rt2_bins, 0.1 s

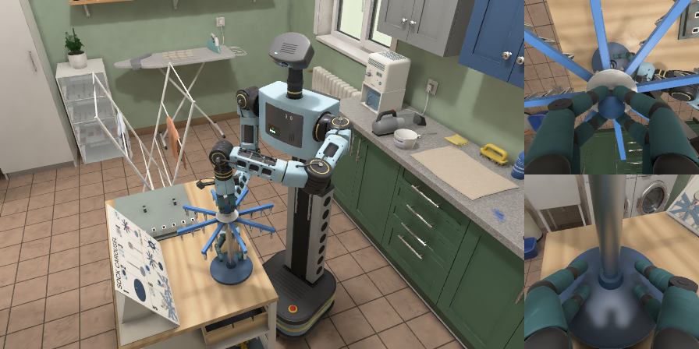R 503 76 45, 59 64 -49, 74 -68 0, 55, tips 19 -36 131, 19 36 131, -19 36 131, -19 -36 131. L 516 90 312, 0 1 -100, -54 -84 -1, 4, tips 19 9 130, 19 -11 130, -19 -12 130, -19 12 130. Base. Camera 1160 881 1155, -59 -57 -57, -69 73 -1

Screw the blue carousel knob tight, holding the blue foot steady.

0 128 128 128 128 128 128 128 128 128 128 128 128 128 128 128 128 128 128 128 128 128 128 128 128 84 255 128 128 128 128 128 128 128 128 128 128 128 128 128 128 128
